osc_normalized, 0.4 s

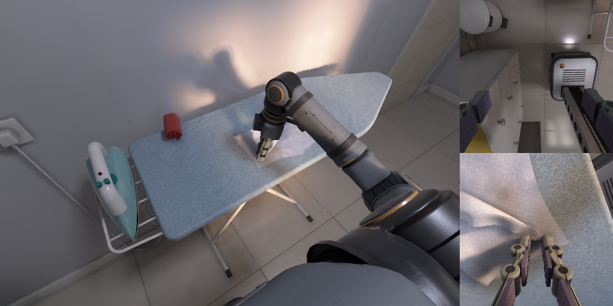R 448 -355 901, 5 12 -99, -82 57 3, 14. L 401 337 1133, 0 0 -100, 0 -100 0, 106. Camera 118 -40 1436, 55 -33 -77, -52 -85 0

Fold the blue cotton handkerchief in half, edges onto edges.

[-0.045, 0.031, -0.003, -0.001, 0.003, 0.000, 0.25, 0.000, 0.000, 0.000, 0.000, 0.000, 0.000, -1.00]
